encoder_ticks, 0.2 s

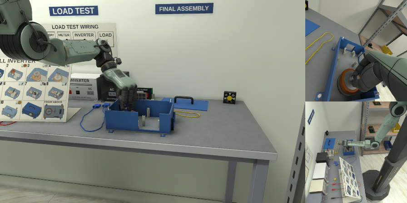R joints -54 10 78 -36 -98 104, 441 279 74, 1 0 -100, 62 -79 0, 3, tips 15 40 148, 22 70 150, 8 54 75, -14 52 68. Torso joints 830. Base. Camera 320 -611 381, 24 92 -30, 97 -25 0
1439,2167,2934,1638,938,3227,3,15,40,148,22,70,150,8,54,75,-14,52,68,830,0,0,2048

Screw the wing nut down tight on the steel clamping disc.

1440,2185,2911,1647,910,3275,0,27,59,142,24,52,143,8,54,75,-14,52,68,830,0,0,2048
